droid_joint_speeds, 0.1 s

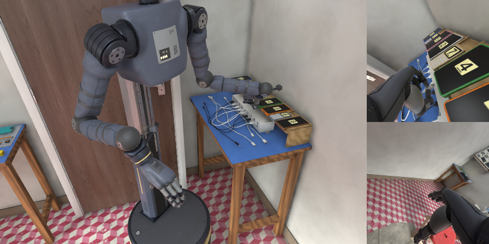R joints -28 13 17 131 29 -71 -14, 340 -300 209, 0 0 -100, 99 17 0, 96, tips 15 -12 123, 21 106 124, 4 106 125, -13 107 122, -28 104 102. L joints -5 17 20 86 -22 -112 120, 247 531 104, -11 11 -99, 83 -53 -16, 0, tips 18 -36 106, 19 -57 109, 6 -45 62, -10 -43 56, -22 -42 51. Torso joints 927. Base. Camera 752 -673 830, -55 64 -54, 78 62 -5

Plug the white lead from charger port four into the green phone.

[-0.01, 0.00, 0.00, 0.00, 0.00, 0.00, 0.00, 0.00, 0.000, 0.000, 0.000, 0.000, 0.000, 0.000, 0.000, 0.000, 0.000, 0.000, 0.000, 0.000, 0.000, 0.000, 0.000, 0.03, 0.01, 0.00, -0.05, 0.00, 0.01, 0.00, 1.00, 0.000, 0.000, 0.000, 0.000, 0.000, 0.000, 0.000, 0.000, 0.000, 0.000, 0.000, 0.000, 0.000, 0.000, 0.000, 0.000, 0.000, 0.000, 0.00]
